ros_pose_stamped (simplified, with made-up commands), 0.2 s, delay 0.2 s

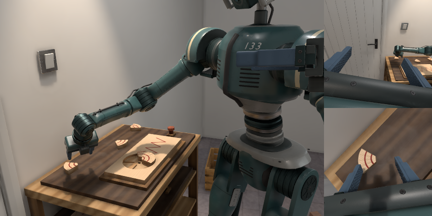R 520 -412 96, -1 -63 -78, -100 1 1, 71. L 388 306 519, 55 -83 -7, -83 -52 -21, 110. Base. Camera 728 614 591, -47 -83 -31, -86 50 -3
right_pose: {position: {x: 0.5198, y: -0.4119, z: 0.0955}, orientation: {x: 0.666, y: -0.668, z: 0.232, w: 0.237}}
right_gripper: {position: 0.0710}
left_pose: {position: {x: 0.3883, y: 0.3062, z: 0.5194}, orientation: {x: 0.602, y: -0.415, z: 0.631, w: 0.258}}
left_gripper: {position: 0.1100}
base: {forward: 0.0000, left: 0.0000, turn_left: 0.000}

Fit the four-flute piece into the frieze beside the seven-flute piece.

right_pose: {position: {x: 0.5540, y: -0.4401, z: 0.0634}, orientation: {x: 0.629, y: -0.694, z: 0.238, w: 0.257}}
left_pose: {position: {x: 0.3882, y: 0.3060, z: 0.5195}, orientation: {x: 0.602, y: -0.415, z: 0.631, w: 0.259}}
